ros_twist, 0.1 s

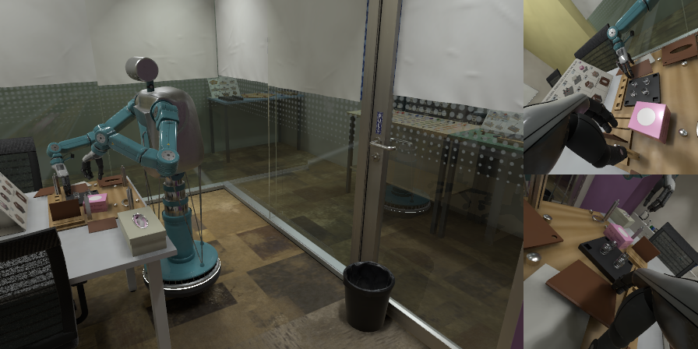R 542 -152 781, 0 0 -100, -8 100 0, 96, tips 15 -15 121, 21 109 123, 4 109 123. L 419 251 953, 0 0 -100, -71 71 0, 34, tips 15 -22 125, 24 -71 125, 7 -72 126. Base. Camera 530 2005 1517, -45 -82 -34, -87 49 -2

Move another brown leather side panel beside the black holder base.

right_twist: {linear: {x: 0.000, y: 0.001, z: 0.043}, angular: {x: 0.00, y: 0.00, z: 0.00}}
right_gripper: {position: 0.096}
right_thumb: {thumb_x: 0.000, thumb_y: 0.000, thumb_z: 0.000}
right_index: {index_x: 0.000, index_y: 0.000, index_z: 0.000}
right_middle: {middle_x: 0.000, middle_y: 0.000, middle_z: 0.000}
left_twist: {linear: {x: 0.000, y: 0.000, z: 0.000}, angular: {x: 0.00, y: 0.00, z: 0.00}}
left_gripper: {position: 0.035}
left_thumb: {thumb_x: 0.000, thumb_y: 0.000, thumb_z: 0.000}
left_index: {index_x: 0.000, index_y: 0.000, index_z: 0.000}
left_middle: {middle_x: 0.000, middle_y: 0.000, middle_z: 0.000}
cmd_vel: {linear: {x: 0.000, y: 0.000}, angular: {z: 0.00}}
